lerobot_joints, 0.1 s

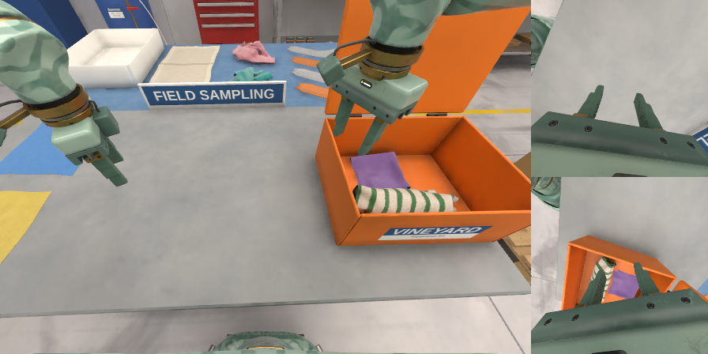R joints 136 36 -115 109 -91 94 -88, 449 -155 218, 0 1 -100, 83 56 1, 50. L joints 131 61 -118 120 -108 100 -37, 426 286 163, 1 0 -100, 87 49 0, 55. Torso joints 289. Base. Head 0 52. Camera 162 0 467, 62 0 -78, 0 -100 0
{"right_j1.pos": 136.1, "right_j2.pos": 35.7, "right_j3.pos": -115.4, "right_j4.pos": 109.5, "right_j5.pos": -91.2, "right_j6.pos": 94.2, "right_j7.pos": -87.8, "right_grip.pos": 45, "left_j1.pos": 131.3, "left_j2.pos": 61.2, "left_j3.pos": -117.7, "left_j4.pos": 119.7, "left_j5.pos": -107.7, "left_j6.pos": 100.0, "left_j7.pos": -37.5, "left_grip.pos": 50, "t1.pos": 288.6, "forward.pos": 0.0, "left.pos": 0.0, "turn_left.pos": 0.0, "pan.pos": 0.0, "tilt.pos": 51.5}

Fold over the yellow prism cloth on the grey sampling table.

{"right_j1.pos": 136.1, "right_j2.pos": 35.7, "right_j3.pos": -115.4, "right_j4.pos": 109.5, "right_j5.pos": -91.2, "right_j6.pos": 94.2, "right_j7.pos": -87.8, "right_grip.pos": 45, "left_j1.pos": 131.3, "left_j2.pos": 61.2, "left_j3.pos": -117.7, "left_j4.pos": 119.7, "left_j5.pos": -107.7, "left_j6.pos": 100.0, "left_j7.pos": -37.5, "left_grip.pos": 50, "t1.pos": 288.6, "forward.pos": 1.6, "left.pos": 50.0, "turn_left.pos": -0.1, "pan.pos": 0.0, "tilt.pos": 51.5}
